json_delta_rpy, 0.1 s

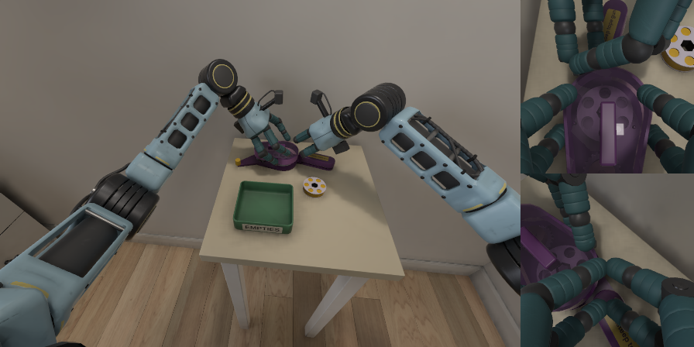R 605 -7 51, 42 50 -76, 77 -64 0, 0, tips 19 -7 130, 19 6 130, -19 6 129, -19 -7 129. L 586 50 49, 6 -64 -77, -100 -9 0, 44, tips 19 30 131, 19 -31 131, -19 -39 132, -19 38 132. Base. Camera 130 15 414, 69 13 -71, 19 -98 0

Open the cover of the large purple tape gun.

{"left": {"position": {"x": 0.0, "y": 0.0, "z": 0.6}, "middle": {"middle_x": 0.0, "middle_y": 1.3, "middle_z": -1.0}, "ring": {"ring_x": 0.0, "ring_y": -1.3, "ring_z": -0.5}}}
